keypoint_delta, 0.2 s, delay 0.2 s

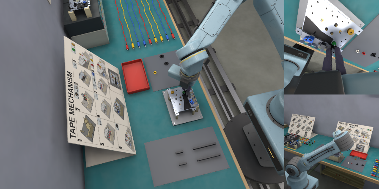R 96 716 447, -1 100 -1, -83 0 56, 8. Camera 791, -10 85 51, 99 12 0

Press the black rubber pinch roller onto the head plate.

R501501500502500498494500503
